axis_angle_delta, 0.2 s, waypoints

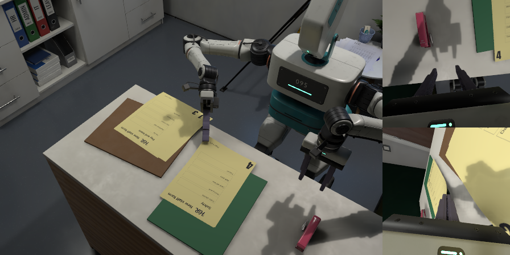R 529 -169 35, 70 51 -50, -41 -29 -87, 2. L 489 229 78, 7 0 -100, 5 -100 0, 60. Base. Camera 1230 355 1026, -52 -44 -73, -63 77 -1

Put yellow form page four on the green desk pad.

right position: 3.1 2.3 0.0; rotation: -0.24 -0.70 -0.67 0.3; gripper: 0.0
left position: 0.0 0.0 0.0
